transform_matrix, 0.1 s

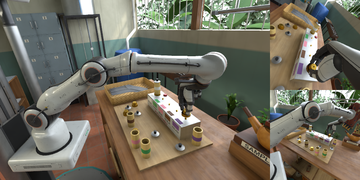R 744 56 160, 0 0 -100, -2 100 0, 22, tips 22 42 177, 35 85 178, 9 87 178, -14 61 80, -31 60 72. Base. Camera 518 -566 568, -3 91 -42, 100 0 -7
matrix: -1.000 -0.025 -0.002 0.744 -0.025 1.000 -0.001 0.056 0.003 -0.001 -1.000 0.160; gripper: 0.022; thumb: 0.022 0.042 0.177; index: 0.035 0.085 0.178; middle: 0.009 0.087 0.178; ring: -0.014 0.061 0.080; little: -0.031 0.060 0.072
base: 0.000 0.000 0.000

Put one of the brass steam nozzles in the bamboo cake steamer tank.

matrix: -1.000 -0.025 -0.002 0.744 -0.025 1.000 -0.001 0.056 0.002 -0.001 -1.000 0.154; gripper: 0.007; thumb: 0.024 0.058 0.173; index: 0.032 0.077 0.175; middle: 0.008 0.080 0.175; ring: -0.014 0.061 0.079
